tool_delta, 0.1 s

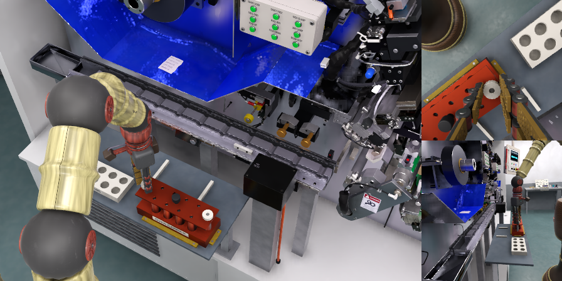R -210 1311 919, -1 100 -1, -41 0 91, 27. Base. Camera 1428, -2 78 63, 100 2 0

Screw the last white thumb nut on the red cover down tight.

R499501500500500561473 B500500500
